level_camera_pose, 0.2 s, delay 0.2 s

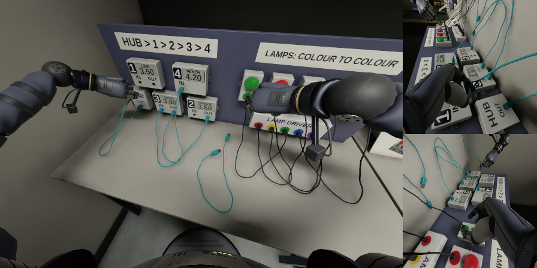R 180 261 342, 19 67 72, -97 0 26, 17, tips 15 24 124, 15 70 126, 6 43 74, -10 40 66, -22 39 60. L -301 326 515, 20 67 71, -96 0 27, 4, tips 15 -33 124, 16 -59 125, 7 -44 65, -10 -41 57, -22 -41 52. Base. Head 0 48. Camera 1320, 0 74 67, 100 0 0
R545565335519567572403500526017t500500500i500500500m500500500r500500500l500500500 L425582379520567571404500527004t500500500i500500500m500500500r500500500l500500500 B500500500 E500500

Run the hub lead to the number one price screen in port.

R545565335519567572403500526018l501500500 L425575388519567572403500526000t502484495i503515494m500500498r500499500
